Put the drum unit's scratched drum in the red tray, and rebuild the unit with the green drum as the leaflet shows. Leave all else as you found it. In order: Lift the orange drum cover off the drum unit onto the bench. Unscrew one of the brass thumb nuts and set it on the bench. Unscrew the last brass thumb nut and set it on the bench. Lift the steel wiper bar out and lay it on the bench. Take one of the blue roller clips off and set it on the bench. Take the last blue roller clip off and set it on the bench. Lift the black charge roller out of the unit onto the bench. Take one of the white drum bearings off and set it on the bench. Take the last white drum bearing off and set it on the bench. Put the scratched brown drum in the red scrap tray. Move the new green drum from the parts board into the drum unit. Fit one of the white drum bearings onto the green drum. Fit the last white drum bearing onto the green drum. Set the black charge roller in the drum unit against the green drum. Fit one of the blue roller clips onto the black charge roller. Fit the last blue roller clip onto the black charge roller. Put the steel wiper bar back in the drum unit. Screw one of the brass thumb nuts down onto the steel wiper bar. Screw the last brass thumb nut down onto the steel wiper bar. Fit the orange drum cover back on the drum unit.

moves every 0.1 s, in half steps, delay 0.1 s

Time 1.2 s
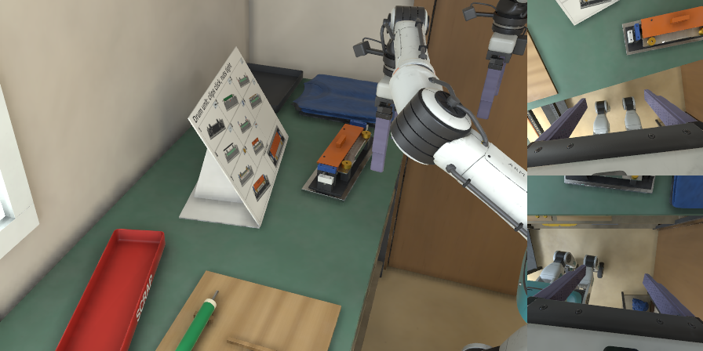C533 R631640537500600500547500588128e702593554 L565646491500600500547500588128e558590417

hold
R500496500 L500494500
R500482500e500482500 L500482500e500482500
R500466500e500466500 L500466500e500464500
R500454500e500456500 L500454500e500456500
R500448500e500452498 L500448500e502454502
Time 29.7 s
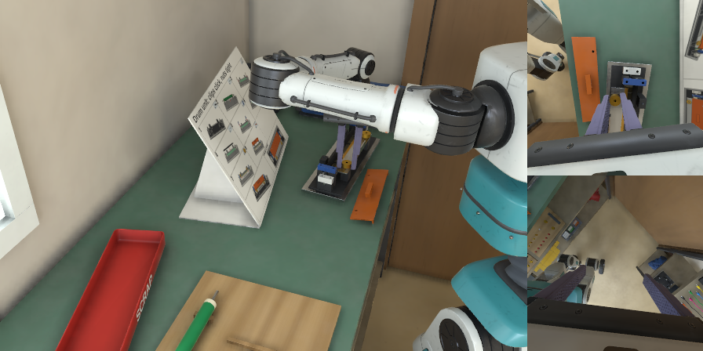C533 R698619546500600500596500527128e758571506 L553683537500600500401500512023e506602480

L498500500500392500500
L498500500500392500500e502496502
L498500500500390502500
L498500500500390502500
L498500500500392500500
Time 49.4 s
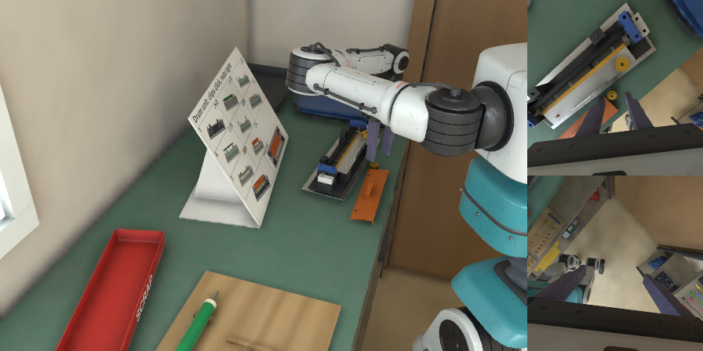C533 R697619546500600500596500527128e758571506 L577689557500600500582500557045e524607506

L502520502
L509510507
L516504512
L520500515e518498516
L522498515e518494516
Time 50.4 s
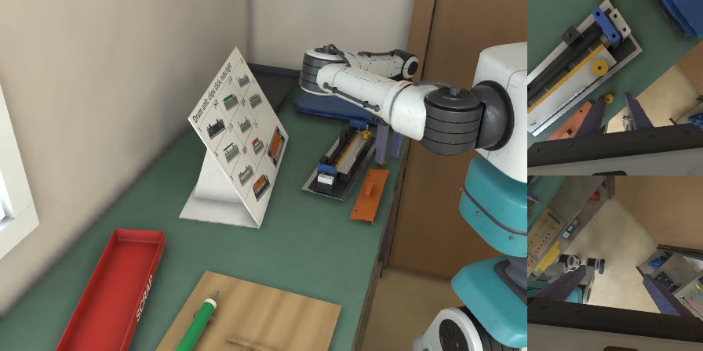C533 R698619546500600500596500527128e758571506 L585693562500600500582500557045e531610511

L489468491
L486466490
L487472492
L493484495
L498496498
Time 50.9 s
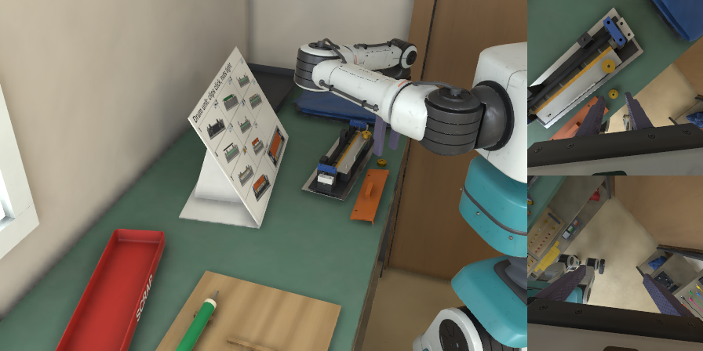C533 R697619546500600500596500527128e758571506 L582685560500600501582500557045e528606509

hold
hold
L499504496508512497491
L497506494520528495500
L495508493534542495500e449500451
L495508493542552498500
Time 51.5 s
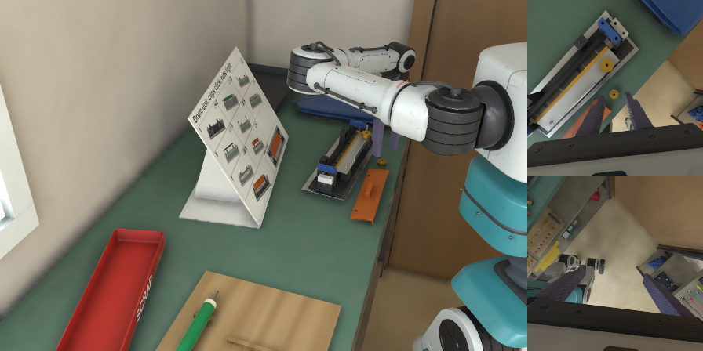C533 R697619546500600500596500527128e758571506 L581686560503599510589493544044e524607506

L497508494547558501500
L497506496549558505500
L497504494550554509500
L497502492550550513500
L497502490542540512500
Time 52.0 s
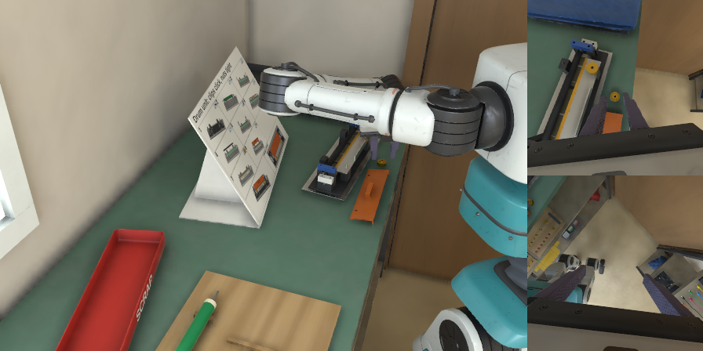C533 R697619546500600500596500527128e758571506 L580688558515586549599490488036e510610488

L497502492530528510500
L497502496517514506500
hold
hold
hold
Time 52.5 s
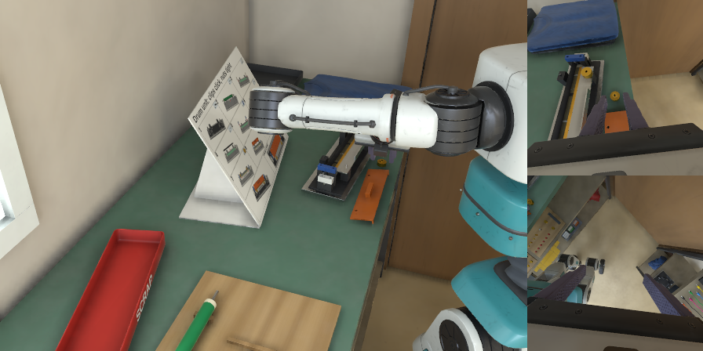C533 R697619546500600500596500527128e758571506 L580688556520576561595500470036e505614478

hold
hold
L498500502
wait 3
L503508506500500502500
L506516511
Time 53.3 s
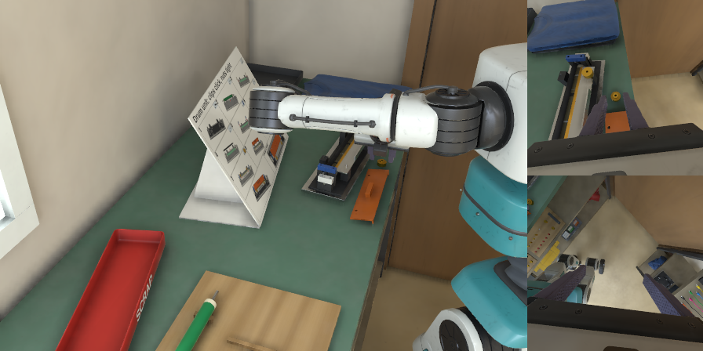C533 R697619546500600500596500527128e758571506 L580688557519576562595500470036e505614478

L506522517e511506523
L505524520498502500500
L504518516
L503512508500500500500
hold
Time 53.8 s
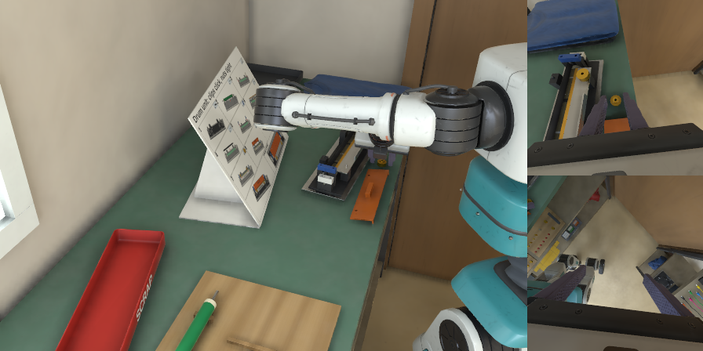C533 R697619546500600500596500527128e758571506 L581694561519577561595500469036e508616483

hold
hold
L500500500500500500464
hold
hold
hold
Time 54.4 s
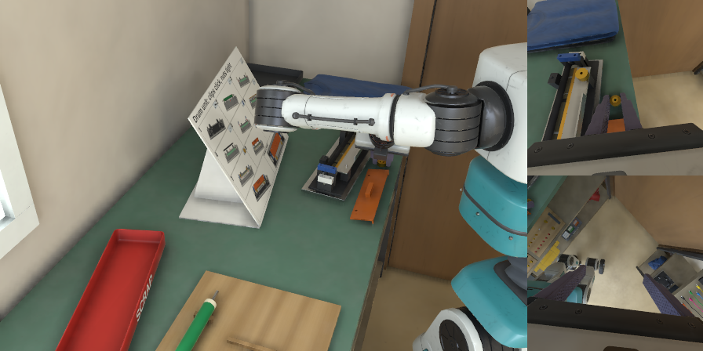C533 R697619546500600500596500527128e758571506 L581694561519577561595500470022e508617483

L500500500
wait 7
L502488500
L502474498
L500452498498500500500
L495432497494500503500
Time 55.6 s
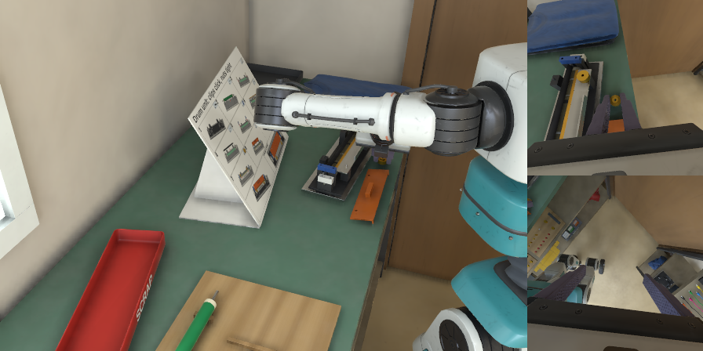C533 R697619546500600500596500527128e758571506 L581691561519577561595500470022e508615483

L483424480485500508500
L468430458474502514500
L446458433460502520500e494428485
L429486411453504523500e495446478
L421500400447504526500e498462484
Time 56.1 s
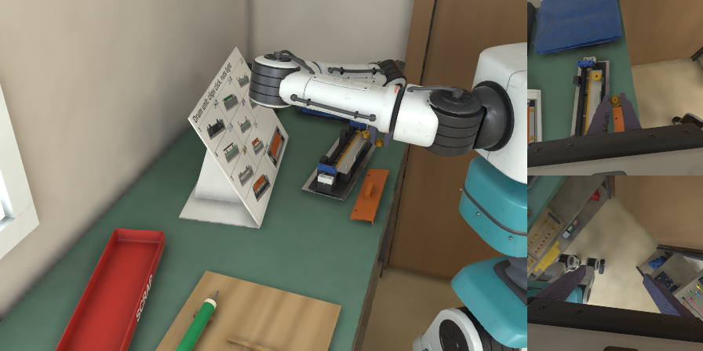C533 R698619546500600500596500527128e758571506 L576675555513586550595503469022e506600480

L419504396441504526500e504468497
L418504394437504527500
L418502394435506527500
L419498396435506525500
L419496396437504523500
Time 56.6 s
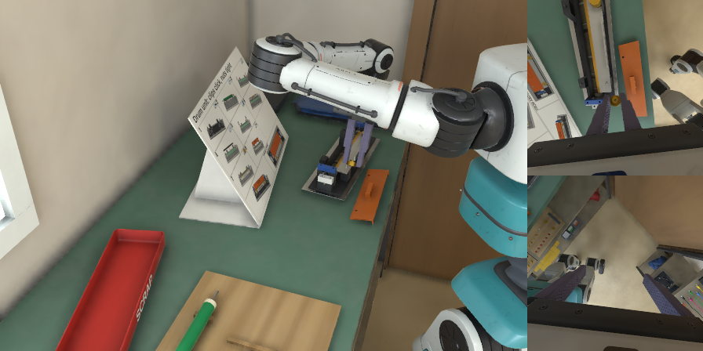C533 R698619546500600500596500527128e758571506 L553675525490599495592508460022e506592478

L419496396441504523500
L421498400444504520500e503504508
L431514411452504517500
L441534427462502514500
L463562455473502510500
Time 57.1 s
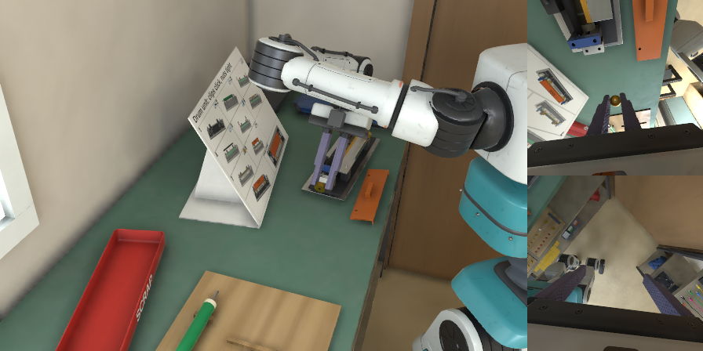C533 R697619546500600500596500527128e758571506 L534674501473583451589502455022e506594480

L485578480485502506500
L495570495
L498550500
L500532500
L500522500
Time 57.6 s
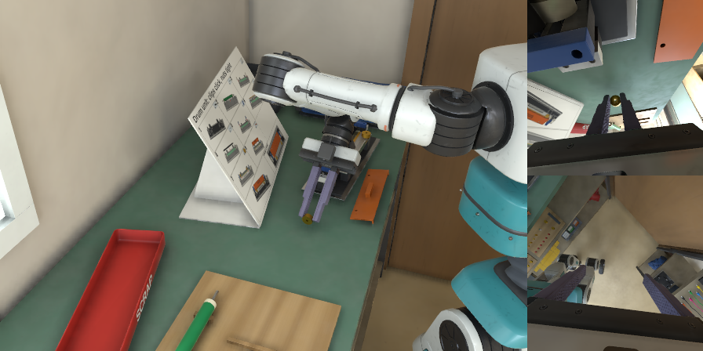C533 R697619546500600500596500527128e758571506 L527691493467571438588500453022e508603486

hold
L500504502
hold
hold
L500502500502500500514
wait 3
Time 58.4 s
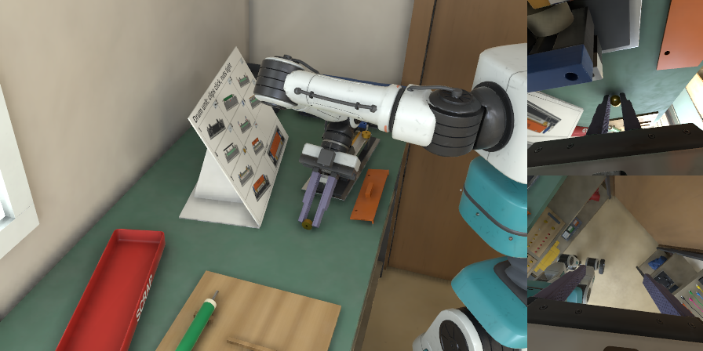C533 R698619546500600500596500527128e758571506 L527694493467571438588500453022e509605486

hold
hold
hold
hold
L505492507
L510484515e508488513
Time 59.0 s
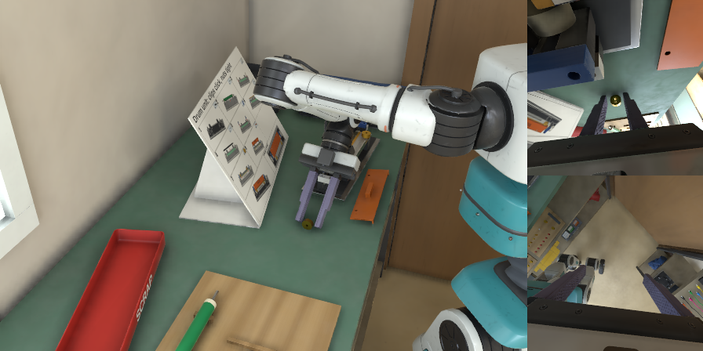C533 R697619546500600500596500527128e758571506 L527694493467572439588500453036e509605486

L511476521
L508476517502500498500
L501482504517500490500
L492488489536498481500
L492492483549498475500e449480352
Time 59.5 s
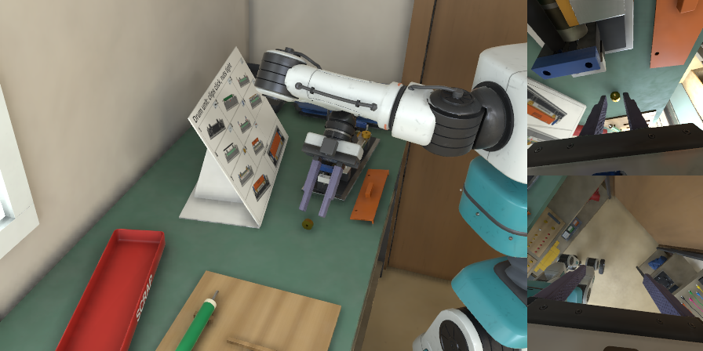C533 R698619546500600500596500527128e758571506 L529689497470576442588500453036e508601485

L494494487555500472500e461496326
L497496490555500472500e479524305
L499498492553500472500
L499500492553500472500
L497500490553498472500e564552311
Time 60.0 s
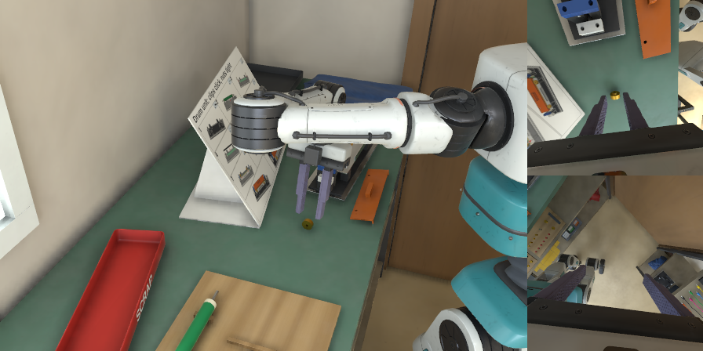C533 R697619546500600500596500527128e758571506 L527687493493599486588500453036e500604437

L496502488557498472500e592526321
L492502487558500470500e609508339
L490502485562500469500
L488506484562498469500
L490508487548498479500
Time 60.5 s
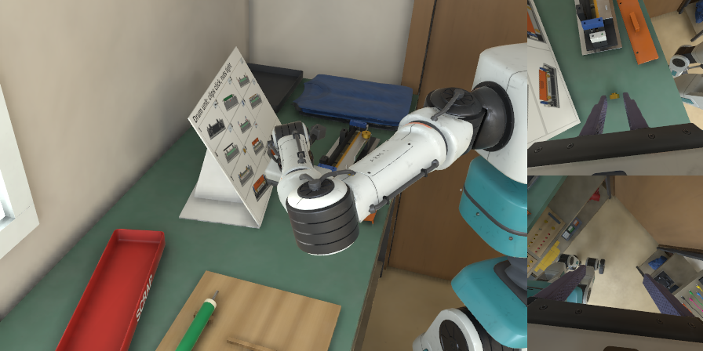C533 R698619546500600500596500527128e758571506 L526688491519593533588499453036e524612392

L495510497527500490500e537522479
L503518508e494494503
L508526517
L510524517500500500500
L506514511500500500464
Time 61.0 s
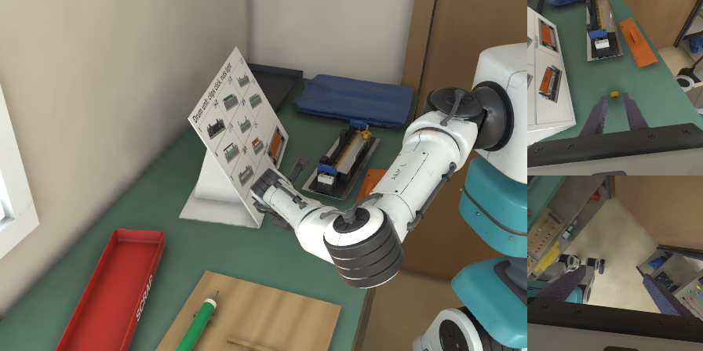C533 R698619546500600500596500527128e758571506 L526692491530576558589500454036e532616386

L503506506
hold
hold
hold
hold
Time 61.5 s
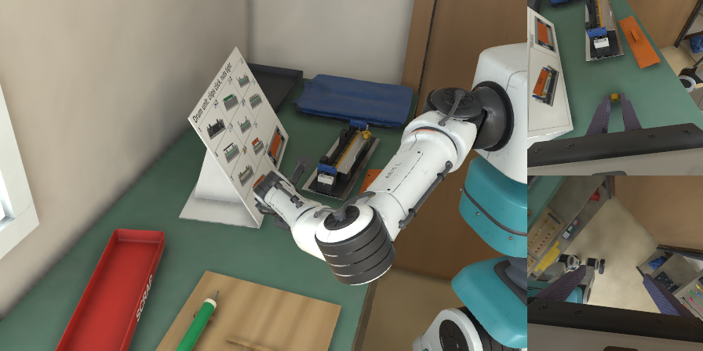C533 R697619546500600500596500527128e758571506 L527694492530576558589500454022e531617387

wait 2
L500490498
L500480498496500501500
L502482502479500511500
L503490504458500520500e432446550
L504498501441500528500e407458584
